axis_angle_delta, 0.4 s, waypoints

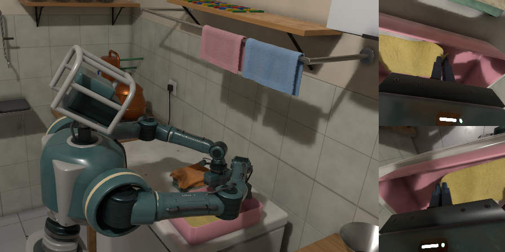R 572 -83 49, 1 4 -100, -100 -2 -1, 4. L 567 11 51, 0 -14 -99, 100 0 0, 5. Base. Camera -289 -1035 927, 51 77 -39, 85 -52 8

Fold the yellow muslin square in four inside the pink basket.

right position: -0.9 0.0 1.9; rotation: 0.33 -0.94 0.10 3.0; gripper: 0.0
left position: -0.9 0.0 2.0; rotation: -0.04 -1.00 0.03 1.9; gripper: 0.7
base: 0.0 0.0 0.0
